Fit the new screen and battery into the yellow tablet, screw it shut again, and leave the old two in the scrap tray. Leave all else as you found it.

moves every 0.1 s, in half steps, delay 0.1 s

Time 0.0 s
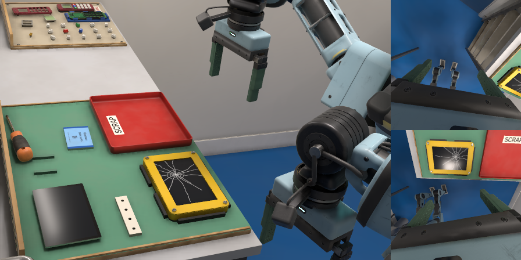C531 R535619492500600499441500581110e570577559 L554638390500600500441500581110e617596346

hold
R500494500 L500494500e496512500
R502480501e496490503 L500478500e490526501
R502462501499500502500e494478503 L500462500499500502500e486524508
R500452500e496464503 L500450500e486512513
R500448500e498456499 L502448501e488504518
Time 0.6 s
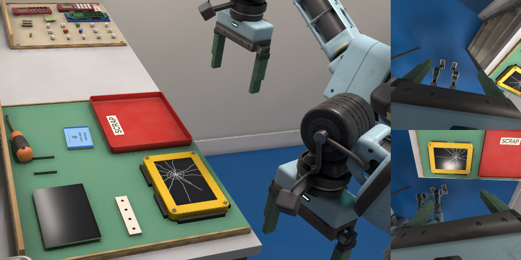C531 R535612492499600499441500581110e570575560 L554631390499600499441500581110e615600347

R500454500e496458498 L500456500e489504519
R498468499e495464502 L498472499e493502517
R498486499501500498500e493478501 L500490500501500498500
R498500499 L500502500
hold
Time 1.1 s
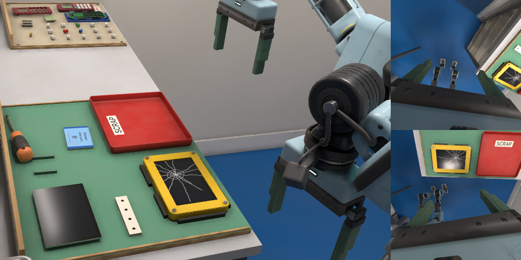C531 R535604492500600500441500581110e569565560 L554623390499600500441500581110e613600350

hold
hold
hold
B501498499
B502495497
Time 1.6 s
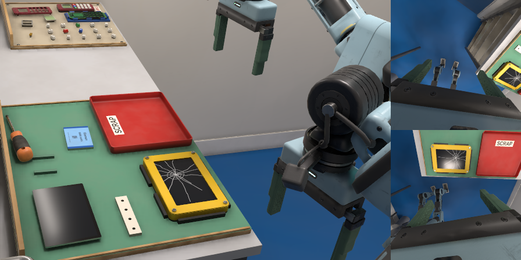C531 R535604492500600499441500581110e568565560 L554623390499600500441500581110e613600350

B503490495
B504486492
B506481489
B507478487
B508474486
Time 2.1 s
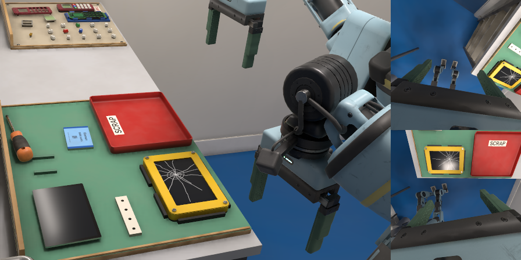C531 R530604500500600500444500583110e566565565 L546623398499600500443500582110e605600355

B509471484
B510468482
B511466481
B511464480
B511463480
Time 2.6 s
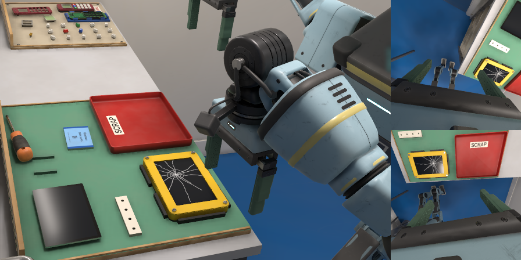C531 R519604519500600499449500586110e559565581 L528623416499600500449500586110e586600369

B512463479
B512462479
B512462478
B511463479
B511465480
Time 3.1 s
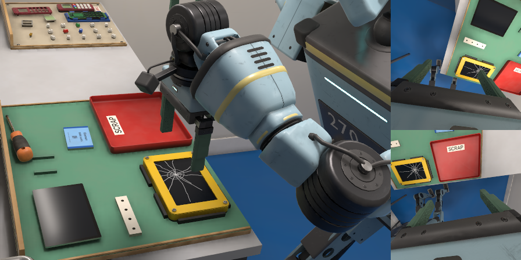C531 R507604544500600499456501590110e553565602 L508623440499600500456500590110e562600388

B511467482
B510468482
B509471484
B508475486
B507478488
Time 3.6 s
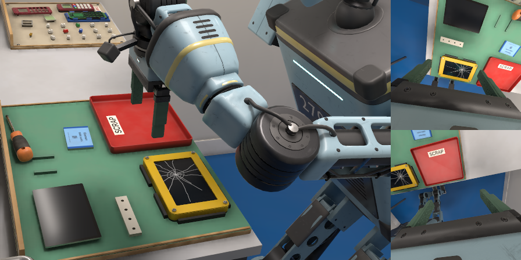C531 R499604565500600499462501593110e548565621 L493623461499600500462500592110e542600407

B506482490
B504486492
B503491494
B501495497
hold
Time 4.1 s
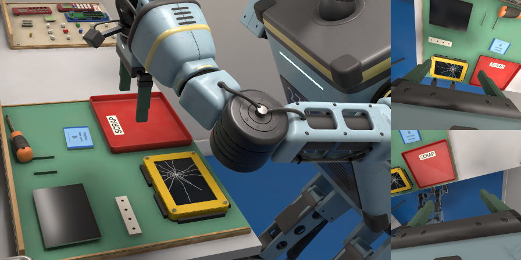C531 R496604575500600499465501594110e546565630 L487623471499600500465500594110e533600417

hold
hold
hold
hold
hold
R498502499499500502500
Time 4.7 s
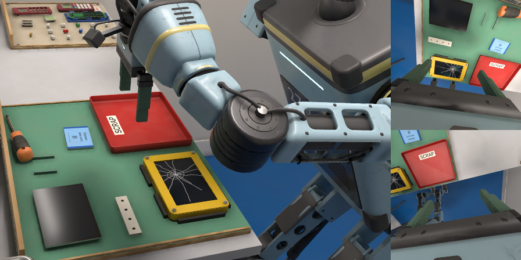C531 R496604575500600499465500594110e547565630 L487623471499600500465500594110e533600417

R492504498498500504500
R486508497495500504500
R481512497494500506500e498508504
R476516494492500510500e499512506
R473518492490500510500e498516508
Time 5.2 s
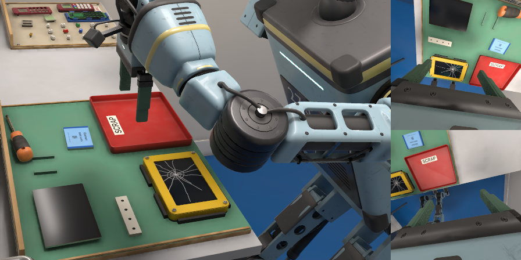C531 R492606574496600496466502594110e546567631 L487623471499600500465500594110e533600417

R466520491489500512500e495522509
R461522488487500516500e495524509
R457524483486498517500e494526511
R455526482485498519500e492530510
R451528480482498520500e492536511
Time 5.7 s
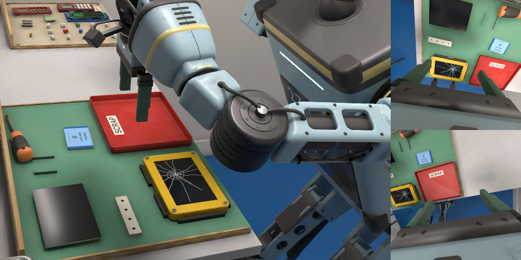C531 R482612571482597485464508593110e545572633 L487623471499600500465500594110e533600417

R447526476481496522500e490536510
R445526472482494524500e488538509
R445524468481494526500e486542508
R444522460477492529500e485542506
R447520455477490530500e487546507
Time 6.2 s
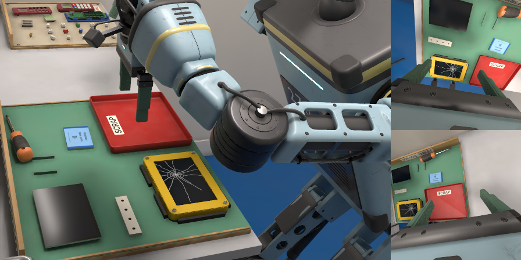C531 R467619563463587467457515589110e541582636 L487623471499600500465500594110e533600417

R450516450478488531500
R455512441477486533500
R461508433475484534500e479546497
R470500426474482536500e477552496
R477494421474478538500
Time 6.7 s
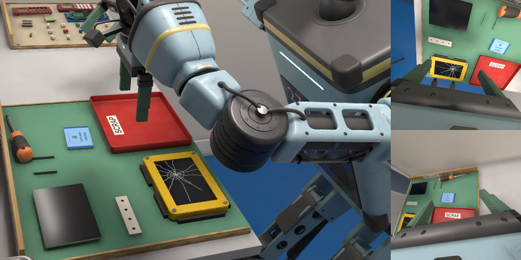C531 R454623548445563445441518579110e536595636 L487623471499600500465500594110e533600417

R487488415473476542500
R499480410472474544500e471546486
R511470408471470545500e469546481
R522456409472468551500e467544477
R534450413474466556500e466542475
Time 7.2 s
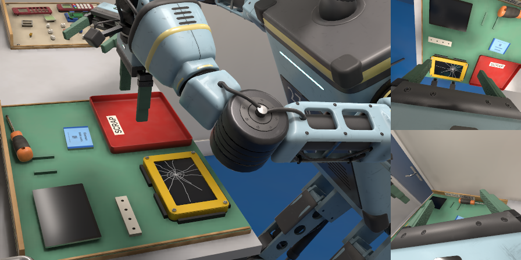C531 R453618524445523420419506558110e528609633 L487623471499600500465500594110e533600417

R546438416475466566500e462540470
R555434425478466574500e461532467
R563436434482466579500e463526468
R566440445485470583500e462518466
R569450453488472585500
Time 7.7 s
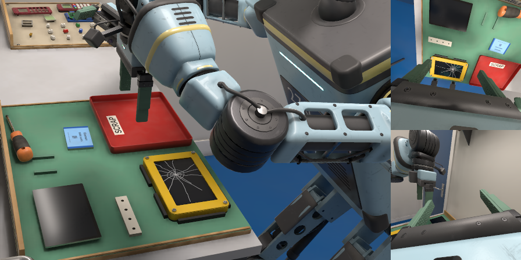C531 R466601503474478406416456533110e518619624 L487623471499600500465500594110e533600417

R571464461491474584500
R570480468495476584500
R568494471497476585500
R567508473499474586500
R561526476501474582500e467486464
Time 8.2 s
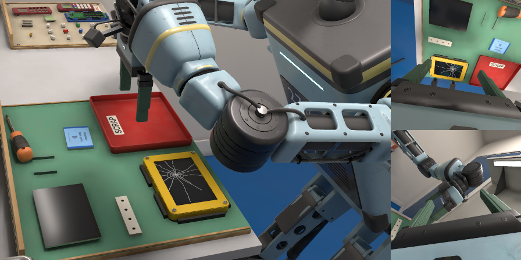C531 R485595493520471406468408522110e508620615 L487623471499600500465500594110e533600417

R556540481503472582500e467478464
R546550486504472580500e471478466
R536560492508470577500
R524566497513470573500
R511570501515470569500
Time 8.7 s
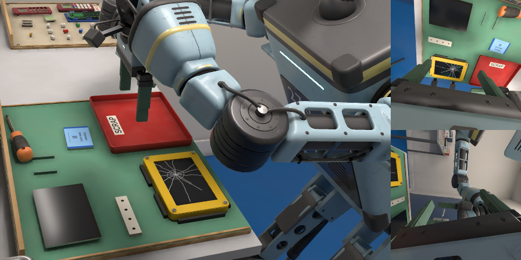C531 R497605489552501415529406517110e500616606 L487623471499600500465500594110e533600417

R499570506515470568500e477470467
R487570511519470565500e479466468
R474566518521472562500e481466469
R465560522524474556500
R459552525524476552500
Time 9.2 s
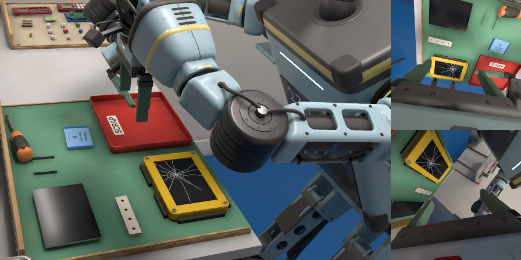C531 R495626491556554438578441519110e494608597 L487623471499600500465500594110e533600417

R451542528525476550500
R447536530527478547500
R446526532527480542500
R444518531525484538500
R446510532524486536500
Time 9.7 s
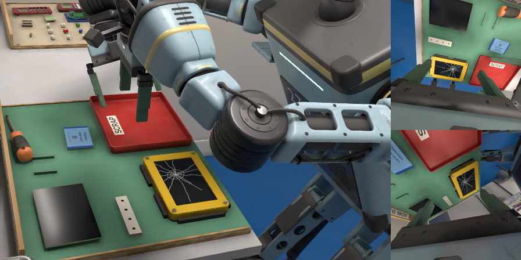C531 R482636499535587465593473527110e491601590 L487623471499600500465500594110e533600417

R447504530524488531500
R452500529523490529500
R456496526521490525500
R462492525520492522500
R466492520517494519500
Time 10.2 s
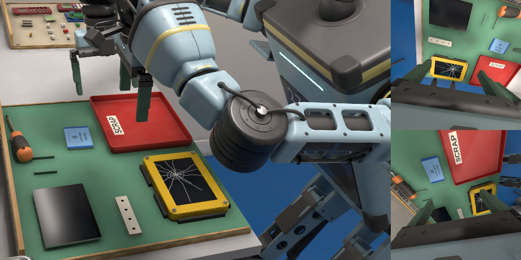C531 R470636507514598486594491532110e490594586 L487623471499600500465500594110e533600417

R473490517515496515500
R479492514512498511500
R483492511509498509500
R489496508505498507500
R495498504
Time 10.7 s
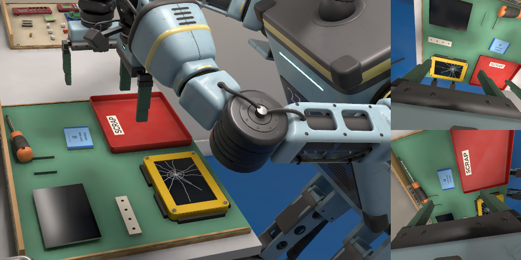C531 R462634512501600499594499535110e489591583 L487623471499600500465500594110e533600417

hold
hold
R481512492500500500460 L500488500500500500460e500478500
R463526484500498500460 L500472500500500500460e504456497
R441542475501498498460 L498450499500500500460e506440501
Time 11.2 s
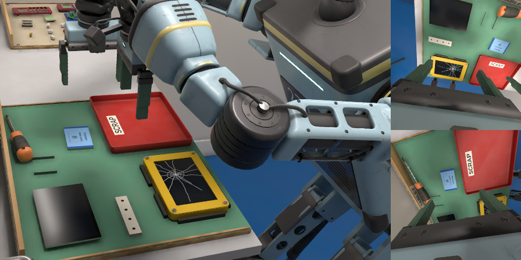C531 R461634511500600500594500535107e489591583 L487622471499600500465500594105e533599417

R423554470501498498460 L500434500501500498466e509428505
R413562464500498500461 L508426502e515420506
R409562462499498502500 L520426504e520422502
R416560466500496500500 L544450508e527434483
R424550468 L562472511e535438469
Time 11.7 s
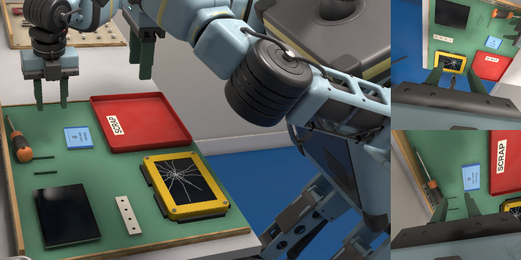C531 R438650503501600500593499537040e485597565 L490604472500600500465500594056e536580418

R437542473 L565492510e533452468
R451534478499498502500 L555498507e528464474
R468520487 L536498506e520474484
R485510494 L514500503e508490493
R496502500
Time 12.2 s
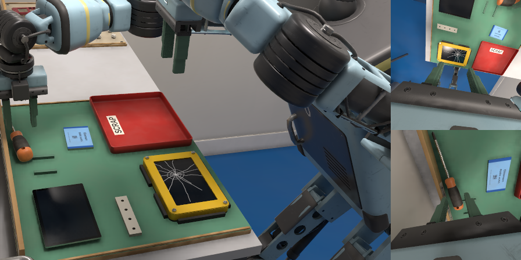C531 R424659497501600500592499539040e486603543 L504602474500600500465500594056e544567411

L499500502
hold
R499508497496502498500
R499522497491506495500
R499532497491504495500
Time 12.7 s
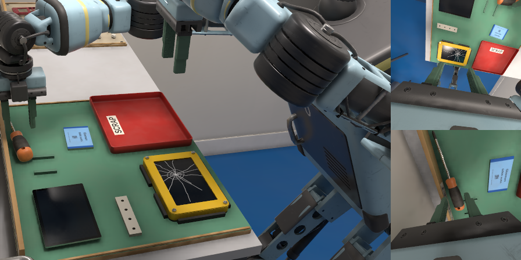C531 R424660497501600498593499538040e487604543 L504602474500600500465500594056e544567411

R498532499494502499500
R501532498
R500532500
R498526499
R500524500
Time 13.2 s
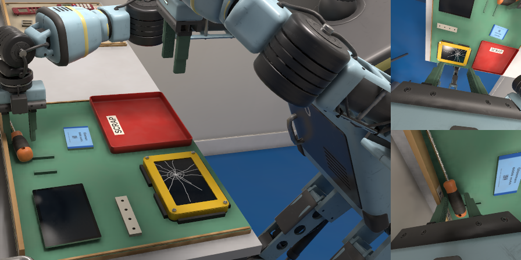C531 R424668497502600495593500536039e487609543 L504602474500600500465500594056e544567411

R498518499
hold
hold
R500512500
R500506500
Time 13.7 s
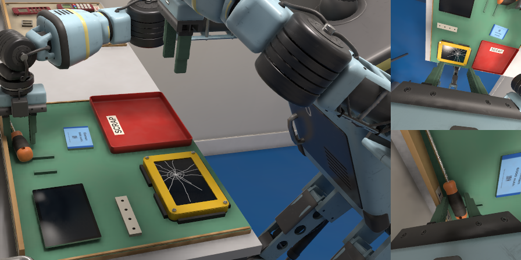C531 R424669497501600494593501536039e487610543 L504602474500600500465500594056e544567411

R502500501
R504498502
R505498503
R507498504501500498500
R507500504
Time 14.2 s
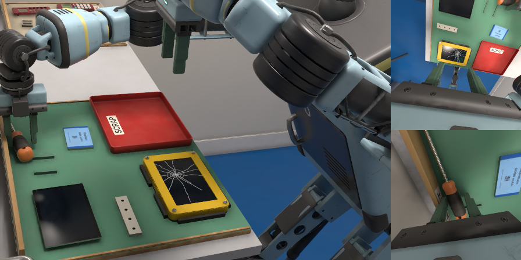C531 R425669497502600495593500536040e486609545 L503602474500600500465500594056e544567411

R504504500
R503512499
R501514498
R500514500
hold
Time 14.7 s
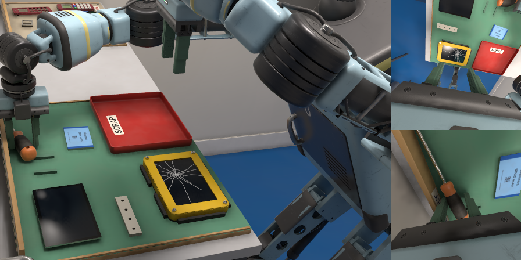C531 R425671497502600495593500536040e486610546 L503602474500600500465500594056e544567411

hold
hold
R500500500500490500500
R499500502500478500500
R499500502498474499500
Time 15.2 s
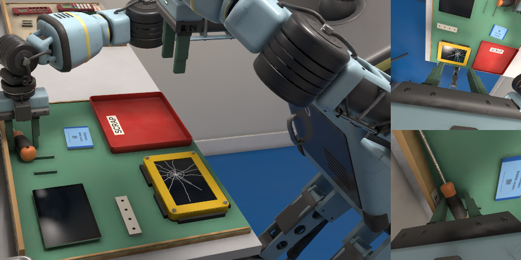C531 R425672497502600495592500539040e486611545 L504602474500600500465500594056e544567411

R500500500498476499500
R501500498500486500500
R499500497500494500500
R498500499
hold
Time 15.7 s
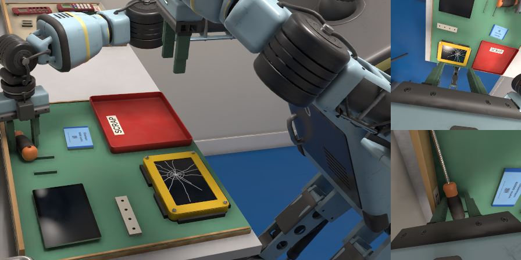C531 R425672498503600495585500553039e486611545 L504602474500600500465500594056e544567411

R498500499500500500461
hold
hold
hold
R500500500
R500486500
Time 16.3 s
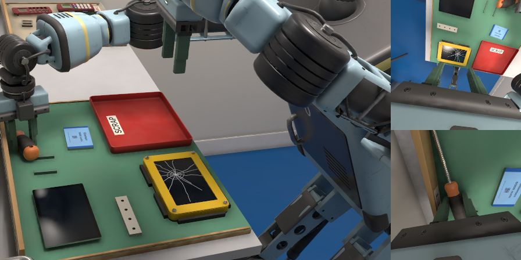C531 R425672498503600495584500554031e486611544 L504602474500600500465500594056e544567411

R500470500
R500444500
R500426500
R506414497
R522416494496500498500
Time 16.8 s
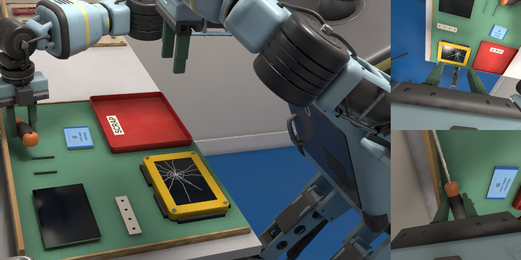C531 R425661498503600495584500553031e486605546 L503602474500600500465500594056e544567411

R551432482479504489500
R579452472458506477500
R600464468446506473500
R610466465443508471500
R617466461444508469500e515544602
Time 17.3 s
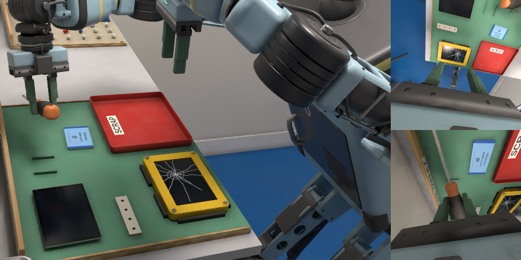C531 R441645492515594469586503551031e485603565 L503602474500600500465500594056e544567411

R620464460442506468500e521548591
R617462461442506468500
R616462463442508468500
R616460463442508468500
R615458465441506470500
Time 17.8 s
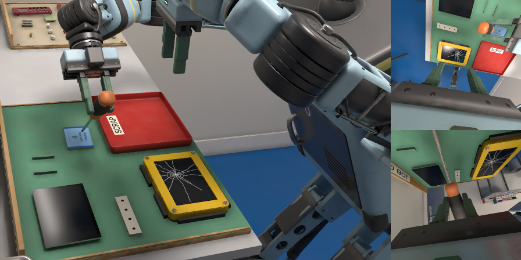C531 R472635481533559426590504543031e491616589 L503602474500600500465500594056e544567411

R611460467443506471500
R600462470447506471500
R581468476456506476500
R560476482468504483500
R534486491482502490500
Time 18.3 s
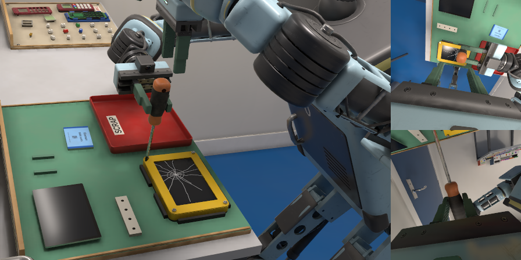C531 R500625473536509407593501537031e501634598 L504602474500600500465500594056e544567411

R513494498
R502498501498500499500
R500500500
hold
R498500499499500497500 L502512501
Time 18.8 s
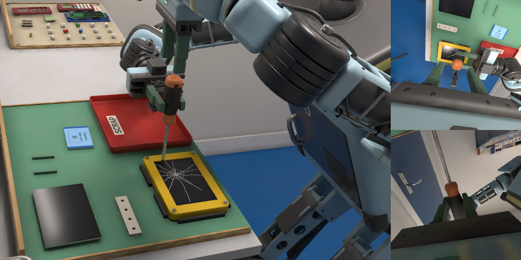C531 R504623472536500407593499536031e503639598 L503602474500600500465500594056e544567411

R498500499498500495500 L502530505
R500500500498500495500 L502546508
L502554508
L503558506
L501560503
